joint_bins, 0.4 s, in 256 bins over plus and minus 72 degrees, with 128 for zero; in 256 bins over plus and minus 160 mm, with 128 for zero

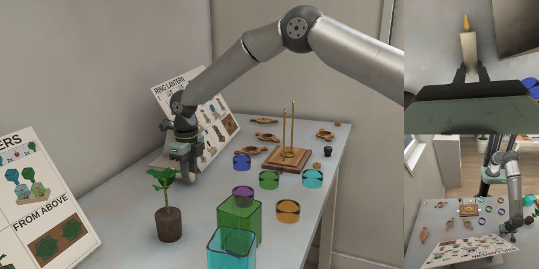R joints 10 57 10 70 -11 53 9, 686 -49 19, 0 0 -100, -12 -99 0, 26. Torso joints 466. Base. Camera 209 742 489, 45 -83 -34, -89 -46 -6

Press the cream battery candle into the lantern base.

120 120 123 135 134 129 153 0 128 128 128 128
